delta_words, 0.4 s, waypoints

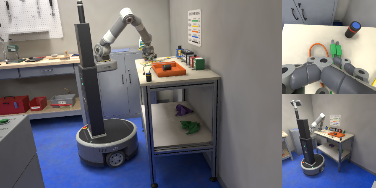R 57 392 2480, 5 79 61, 100 -6 -1, 15, tips 0 -17 167, 30 -52 60, 0 22 177, -30 -53 59. Base. Camera 1274, -2 30 95, 100 8 0

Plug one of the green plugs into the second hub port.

R right 10 down 1 away 6 cw 2 tipright 1 open 2t500501499i500501498m500503502r500501498 B500500500
